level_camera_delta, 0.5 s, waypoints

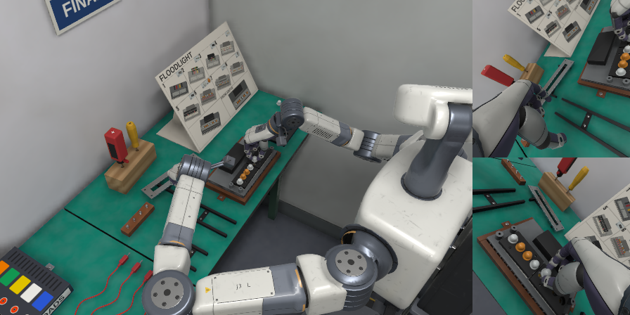R 65 993 957, -1 100 0, -98 -1 19, 3, tips 15 33 125, 16 59 126, 6 44 69, -10 41 62, -21 39 56. L -130 926 756, 0 100 0, 41 0 -91, 44, tips 15 -6 124, 15 -87 125, 6 -43 75, -10 -40 66, -21 -39 59. Base. Camera 1068, 0 72 69, 100 0 0

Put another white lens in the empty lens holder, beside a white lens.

R500510500500500500497t502506498i500495499m500500501r500500499l500500500 L500500500500500500499t500500500i500500500m500500500r500500500l500500499
